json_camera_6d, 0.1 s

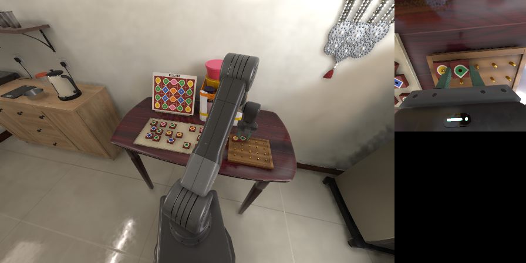R 299 38 922, 0 70 71, 98 15 -15, 44. Base. Camera 733, 0 -70 -71
{"arm": {"position": [0.299, 0.038, 0.922], "rotation": [0.212, -0.698, 0.684, 0.977, 0.150, -0.150], "gripper": 0.044}, "base": [0.000, 0.000, 0.000]}

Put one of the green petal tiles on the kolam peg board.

{"arm": {"position": [0.298, 0.040, 0.925], "rotation": [0.212, -0.698, 0.684, 0.977, 0.150, -0.150], "gripper": 0.036}, "base": [0.000, 0.000, 0.000]}
